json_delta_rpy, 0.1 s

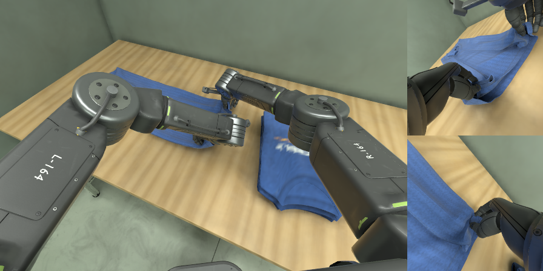R 705 -157 22, -6 3 -100, 93 -37 -6, 0, tips 14 40 101, 17 52 105, 4 47 104, -11 45 103, -23 46 92. L 538 -60 35, 13 1 -99, -78 -61 -11, 0, tips 16 -43 101, 18 -53 107, 3 -41 103, -11 -40 103, -24 -43 92. Base. Head -6 52. Camera 131 -9 576, 62 -6 -79, -10 -99 0

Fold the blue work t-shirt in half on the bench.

{"right": {"position": {"x": 1.0, "y": 1.2, "z": 7.8}, "rotation": {"roll": 0.0, "pitch": -0.7, "yaw": -0.2}}, "left": {"position": {"x": 1.1, "y": 2.2, "z": 6.4}, "rotation": {"roll": -0.3, "pitch": 0.3, "yaw": 0.3}}}
